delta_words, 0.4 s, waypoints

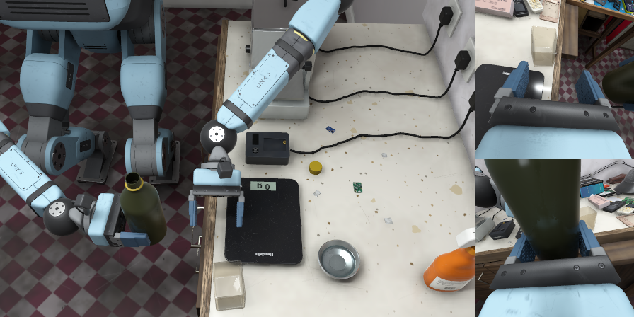R -181 831 447, 100 -5 -8, -8 0 -100, 70. L -41 843 455, -2 47 -88, -100 0 2, 82. Camera 1670, 0 81 59, 100 0 0

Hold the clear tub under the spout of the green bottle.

R right 0 tipaway 0 close 6 L right 14 down 25 near 18 ccw 8
